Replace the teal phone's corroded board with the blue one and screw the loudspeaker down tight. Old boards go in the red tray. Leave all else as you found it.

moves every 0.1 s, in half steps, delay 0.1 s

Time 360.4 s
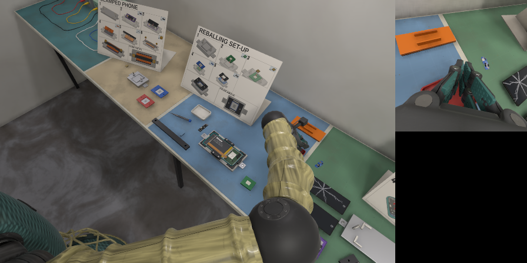C554 R602704378567574507511500401004e533605272

R493500496
R493500496
R493500496
R493500496
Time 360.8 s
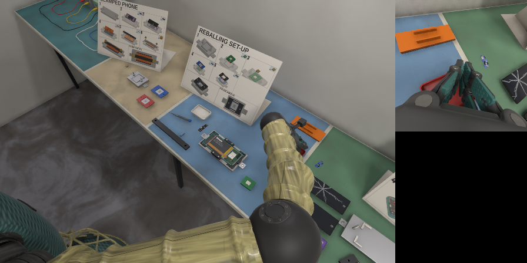C554 R601704377567574508511500401004e533604271

R493500496
R491502495
R493502493
R496500496
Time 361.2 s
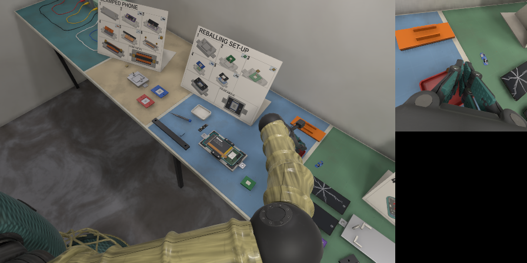C554 R600705376567574508511500401004e533604270

hold
hold
R506492505
R513488512
R515492514
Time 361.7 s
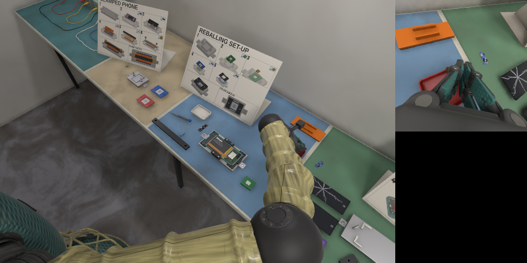C554 R601704377567574507511500401004e533604271

R510500512
R506500508500500500500
R500498503
hold
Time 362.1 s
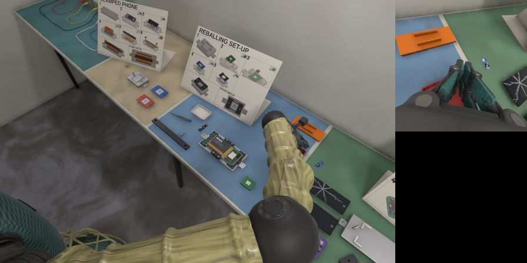C554 R603704379567574507511500401004e533605273

hold
hold
hold
R500500500
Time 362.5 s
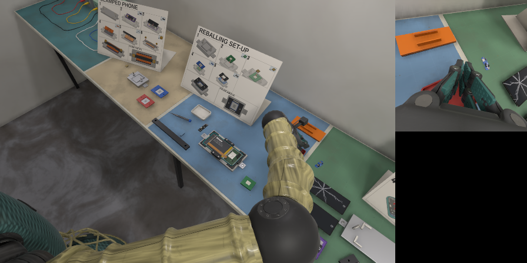C554 R603704379567574507511500401004e533605273

hold
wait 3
R497502500
hold
hold
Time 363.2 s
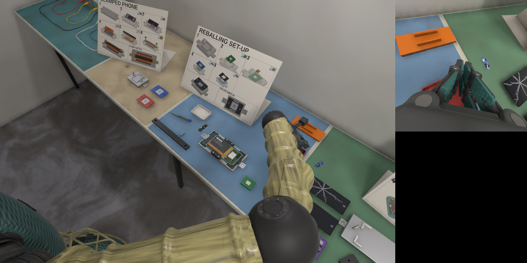C554 R603704379567574507511500401004e533605273

R500500500
hold
hold
R500502500
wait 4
R499502499
R497504497
R497506497
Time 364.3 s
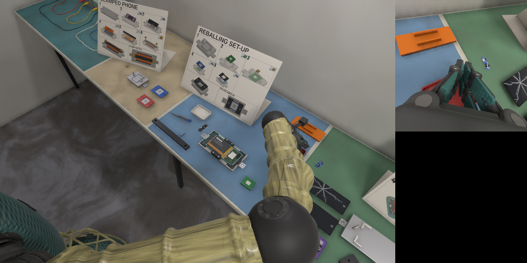C554 R603704378567574508511500401004e533605273

R496506496
R496508496
R496508496
R497506497
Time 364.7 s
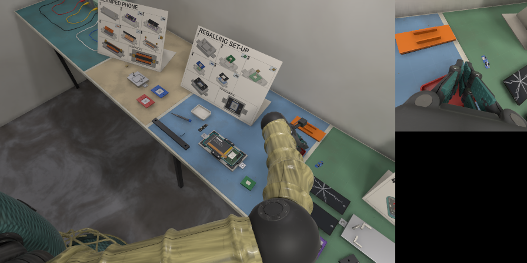C554 R602705378567574508511500401004e533605272

R497504497
R497504497
R497506497
R496506496
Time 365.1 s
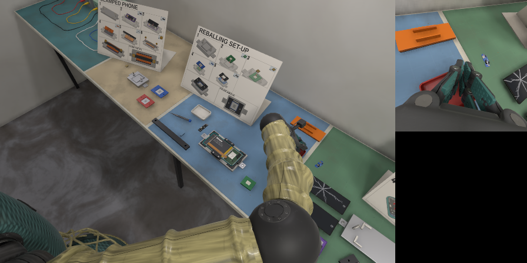C554 R601706377567574508511500401004e533605272

hold
R497504497
hold
hold
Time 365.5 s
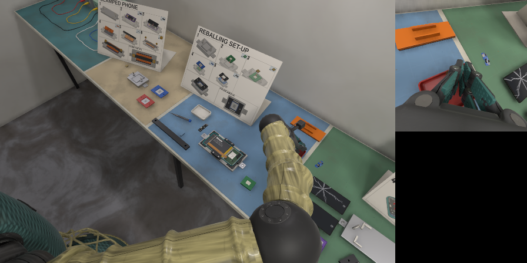C554 R600706377567574508511500401004e533605271

hold
hold
R500470500
R504442498500506503511
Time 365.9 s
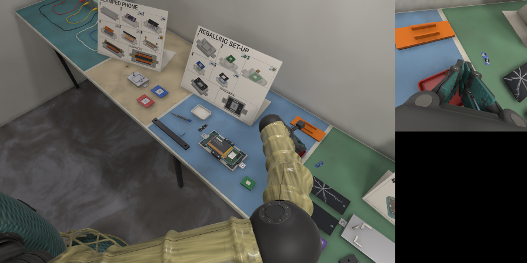C554 R600706376567574507511500401003e533604270

R515440487500528511500
R530456473498550517528
R544478467497570519500
R549492461494582516516
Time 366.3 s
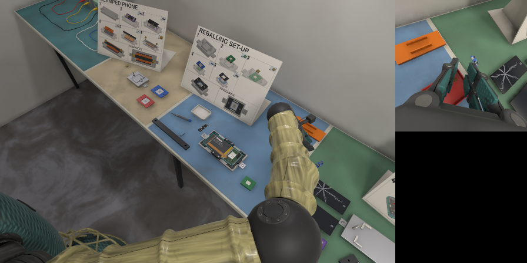C554 R605695372559580491485500401032e531602277

R548494460488584508500
R545492460483582501515
R540496466481572494500
R536502470481562488500
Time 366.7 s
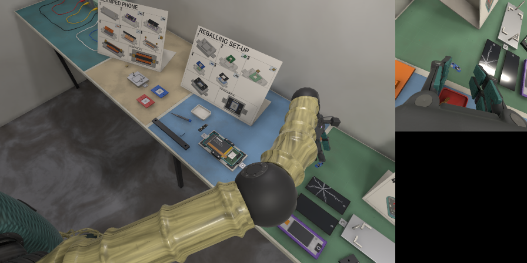C554 R616694363538580454431490428059e527612299

R523516478485544489500
R509536490490522493500
R501534496
R499518501
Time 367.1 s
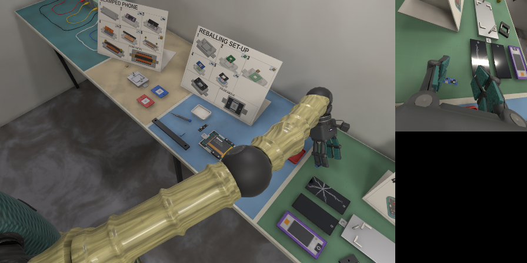C554 R620699360527574438414489450059e525625311

hold
R499496499501500499500
hold
hold
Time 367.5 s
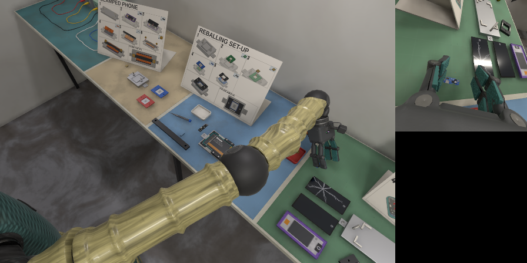C554 R620701360528574438414490449059e525625311

hold
R497498500500500500484
R497502500500496500500
R499506501500494500471
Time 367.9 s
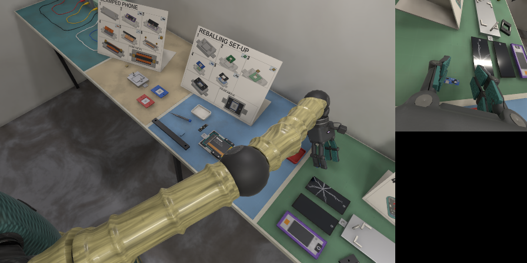C554 R620701360528574439415490448042e525625311

R499508501500492500500
R499508501500492500482
R499506501500492500500
R497508503500494500500
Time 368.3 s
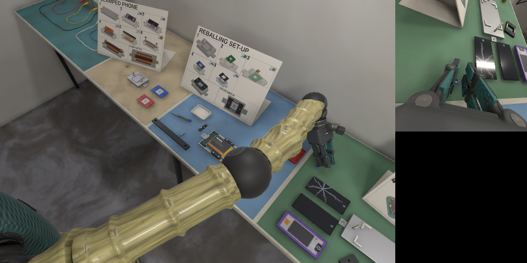C554 R620703360532574440418489444013e526624309

R499512501
R500514500
R500510500
R497502500
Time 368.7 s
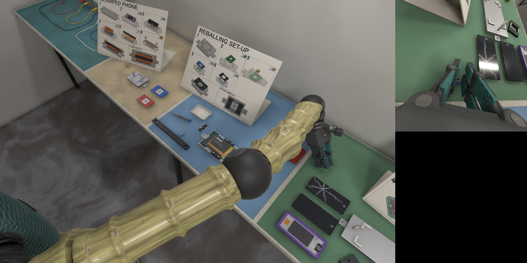C554 R621706360532574440419489443013e526625309

hold
hold
hold
hold
hold
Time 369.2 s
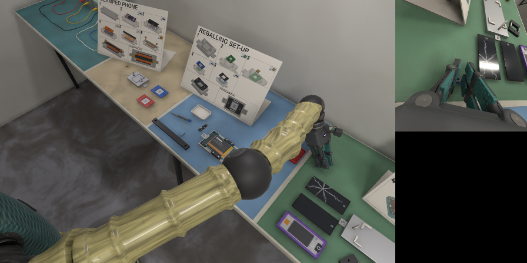C554 R620706360532574441419489443013e526625309

R499500501
hold
R499502501
R500500500
R500500500
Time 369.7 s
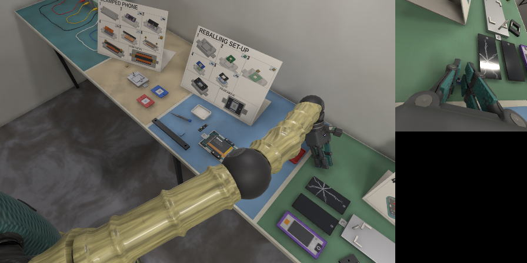C554 R620707361532574441419489443013e526626310

R499500501
R499502501
hold
hold
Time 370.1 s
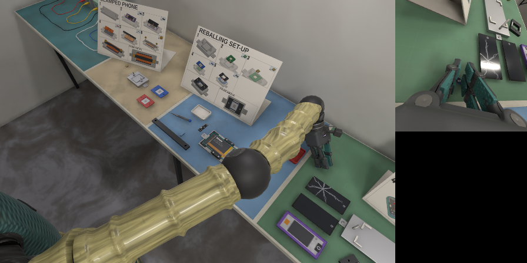C554 R621707361532574441419490443013e525626310

R499500499500500500495
hold
hold
hold
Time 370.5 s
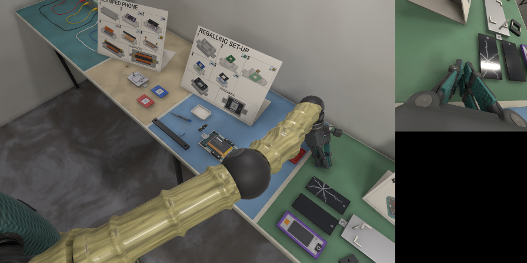C554 R621707361532574441419489443006e526626310

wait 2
R499498501
hold
R497496500
R497494500
R499490499
R500488500
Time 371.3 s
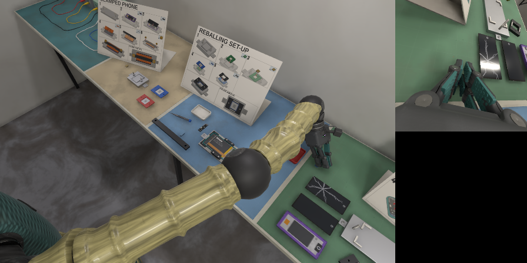C554 R620706361532574441419489443006e526625310

R500488500
R499486501
R497482500
R497480500
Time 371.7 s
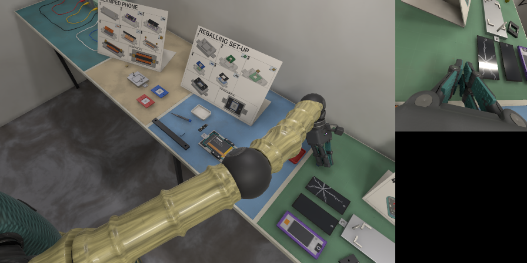C554 R621704361532574441419489443006e526624310

R499486499
hold
hold
hold
hold
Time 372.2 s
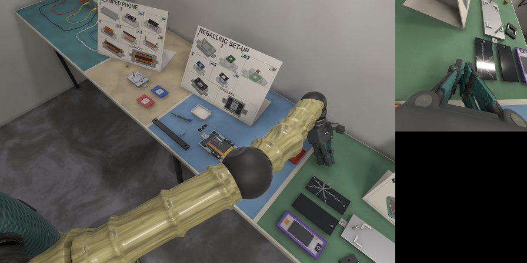C554 R620702361532574441419489443006e526623309

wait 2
R483482504
R465468509
R445466512500498500500
R433478514500496500500
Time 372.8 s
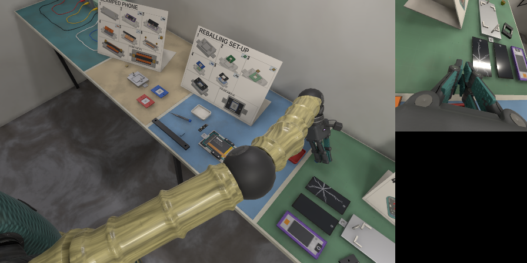C554 R616698362533574441419490442006e526619307

R423490519500496500500
R416496520
R410498521499496501500
R409498522500496503500
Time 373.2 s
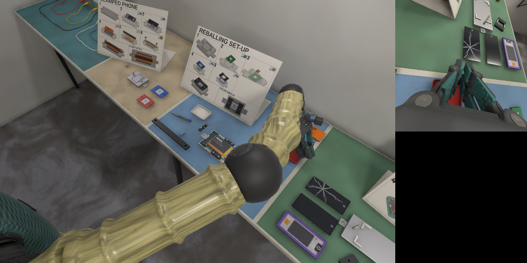C554 R596696366536573442421490439006e525606301

R409496522501496501500
R412496522500496500500
R410498521499496501500
R409498522500498503500
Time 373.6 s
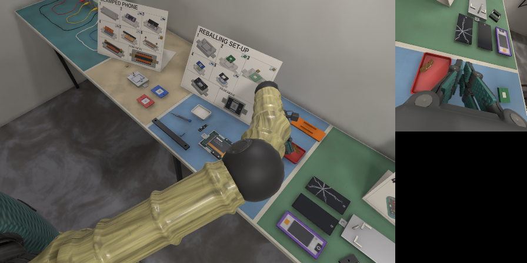C554 R577695371538573443424490436006e523600300

R409500522500498503500
R412498522499496501500
R412498522500496500500
R410498521501496501500
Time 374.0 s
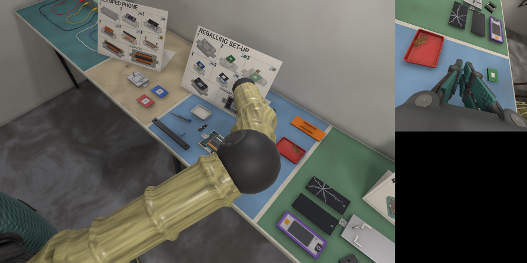C554 R558695375540573445426490434006e520595303

R410498521500496503500
R412498522499496501500
R410498523500496500500
R409498522500496500500
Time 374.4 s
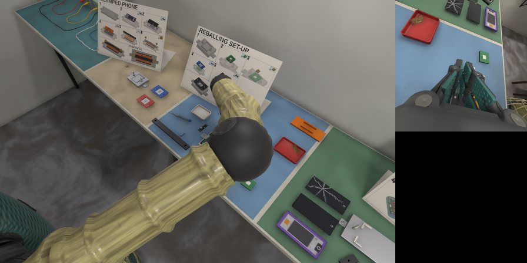C554 R539695380542574446428490431006e516591307

R410498521
R413500521499496501500e481496529
R419502520
R427506517499498501500
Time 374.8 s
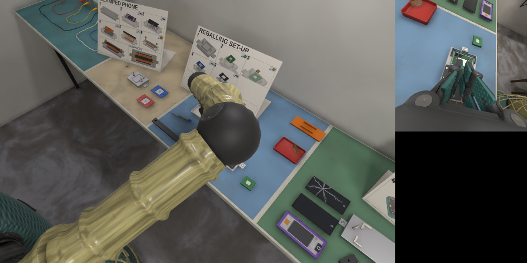C554 R520695384543573447431490429006e512589314

R445510515
R464516510
R475522507501500501500
R478524507
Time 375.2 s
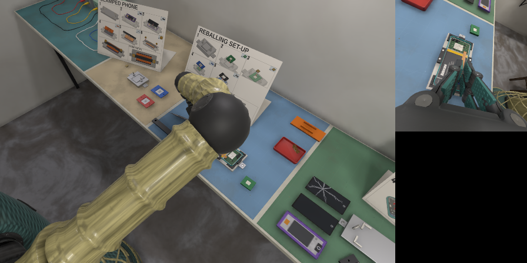C554 R511698387543573448431490428006e509590319

R486514503
R493504502
hold
hold
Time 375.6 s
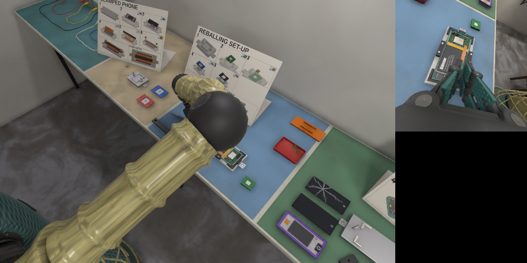C554 R509700387543574448431489428006e508591320

hold
R500506500
R500512497500502500500
R500510497
hold
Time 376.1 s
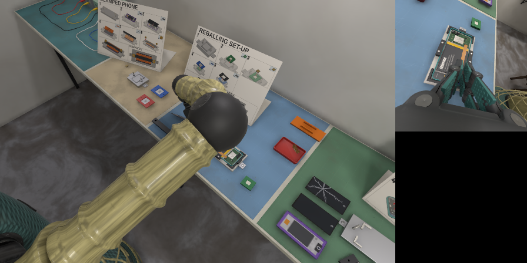C554 R509702387543574447431489429006e509592321

hold
hold
hold
hold
R499500501
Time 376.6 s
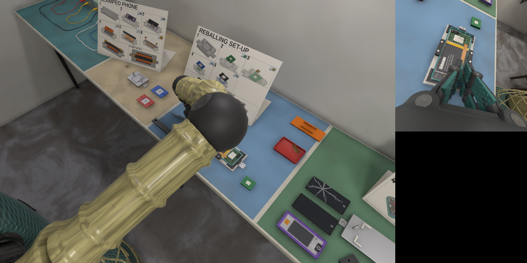C554 R509702387543574447431489429006e509592321

R497502500
hold
hold
R500500500
R500502500
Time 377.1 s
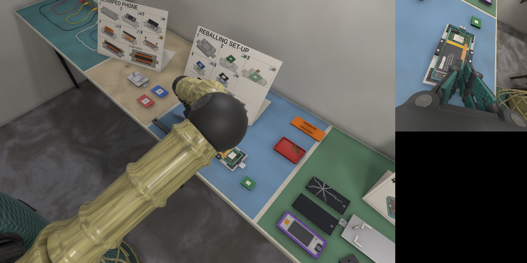C554 R509703387543574447431489429006e509592321

hold
hold
R497500500
R497502500
R500502500
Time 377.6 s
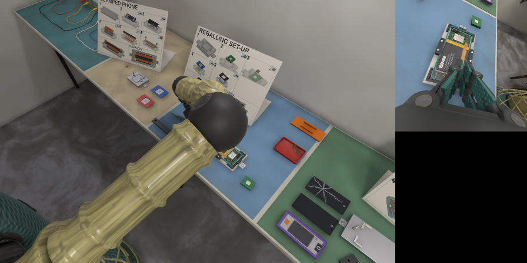C554 R509703387543574448431489429006e508592321

hold
hold
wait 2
R500502500
hold
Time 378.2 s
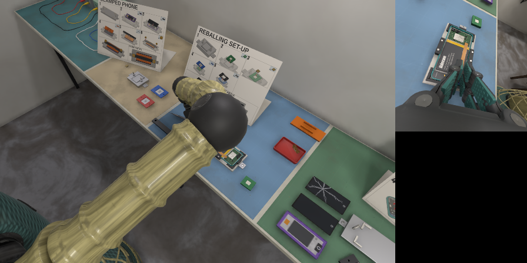C554 R509704387542574448431489429006e509593321

hold
hold
hold
hold
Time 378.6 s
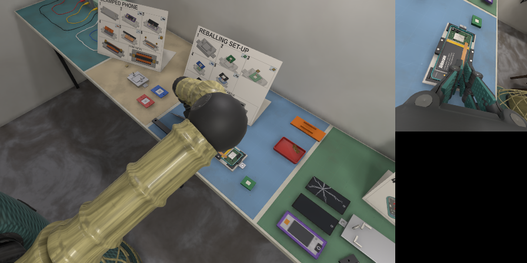C554 R509704387542574447431489429006e509593321

hold
hold
hold
R500502500
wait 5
R500502500
hold
hold
hold
R500504500
hold
hold
hold
hold
R500502500
R499500501500500500507
hold
hold
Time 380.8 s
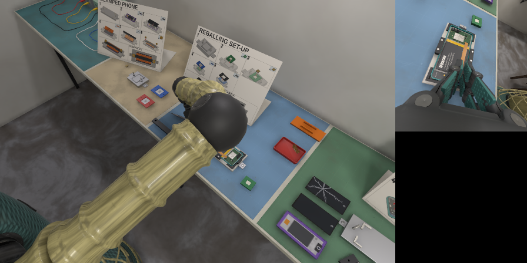C554 R509704387542574447431489429012e508593321

hold
hold
hold
R500492500500500500503
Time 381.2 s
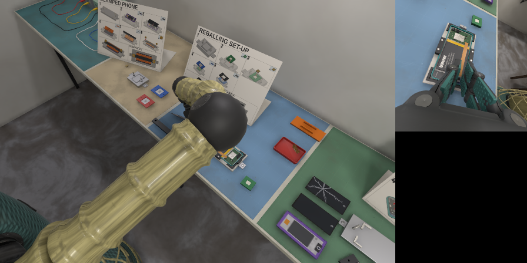C554 R509704387542574447431489429012e508593322

R500484500500500500540
R500472500500498500540
R499468501500498500530
R499476501
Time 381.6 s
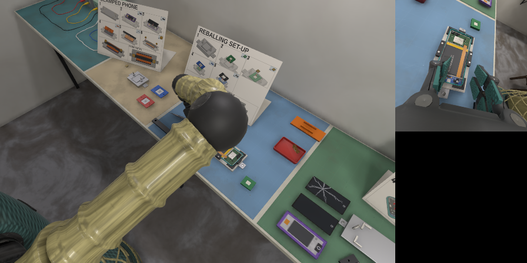C554 R509699387543574448431489428060e508590320

hold
hold
hold
hold
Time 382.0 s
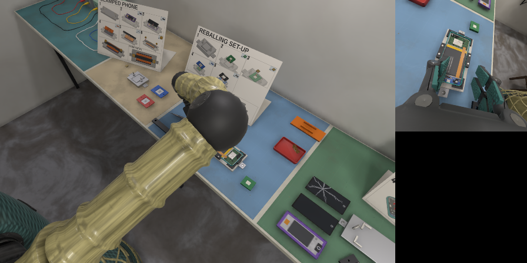C554 R509698387543574448431489428060e508589320

R496486507506486503500
R495476514513468507494
R492482523520444510500
R488498530524426509490
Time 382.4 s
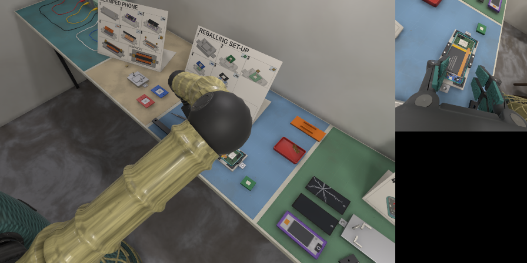C554 R508695390550580465450493413054e510585313

R489506536527416500500e530486432
R487506537525412490497e529496439
R486504536522414479500
R486504536520416469496
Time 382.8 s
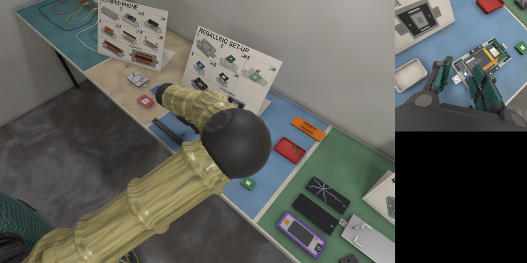C554 R506696398561577515512510401047e515583301

R486502536517424461500e493484493
R486504530515434454496e489490512
R484506529514444453500e495508523
R487510526512452454496e497518530
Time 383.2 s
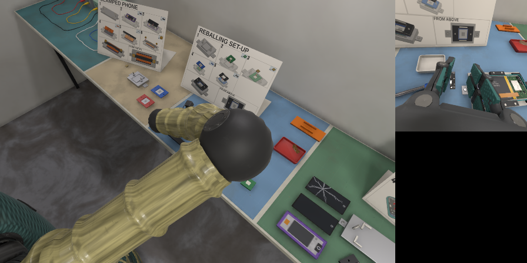C554 R503696405565553554561507421039e514582302

R492526517509468467500
R496540507506486484500
R499534501
R500514500501500499500
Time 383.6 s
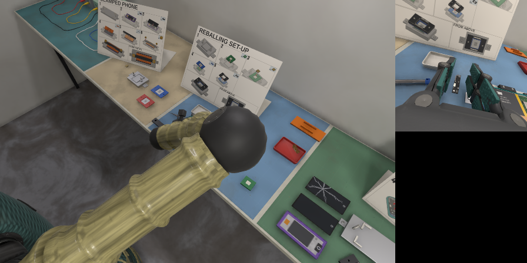C554 R502702407563541565572500430034e514587307

hold
hold
hold
hold
hold
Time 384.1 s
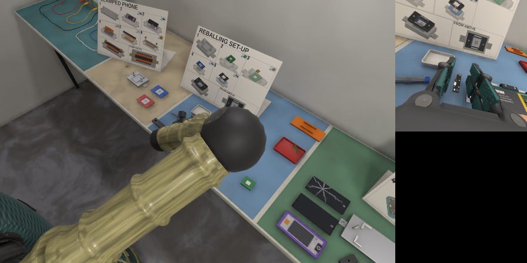C554 R502703408564541566572500430034e514589309

R500506500500500500494
R500512500500500500488
R501516501
R500514500500498500500
